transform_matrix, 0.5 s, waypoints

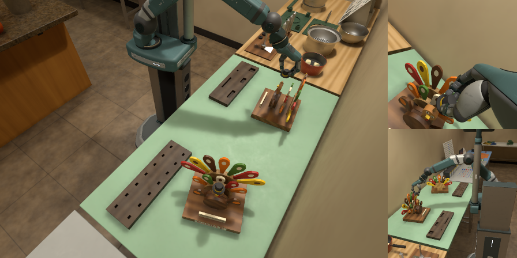R -13 698 255, -4 3 -100, -2 100 3, 17, tips 16 31 124, 21 62 125, 4 64 125. Base. Camera 922 719 920, -54 -28 -80, -47 88 1
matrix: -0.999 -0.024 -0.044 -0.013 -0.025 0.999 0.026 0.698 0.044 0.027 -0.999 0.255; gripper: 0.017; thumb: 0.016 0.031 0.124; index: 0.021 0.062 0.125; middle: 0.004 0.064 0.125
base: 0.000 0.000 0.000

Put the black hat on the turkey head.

matrix: -0.999 -0.015 -0.048 -0.013 -0.016 0.999 0.034 0.698 0.048 0.035 -0.998 0.229; gripper: 0.002; thumb: 0.017 0.046 0.120; index: 0.021 0.054 0.122; middle: 0.004 0.060 0.123
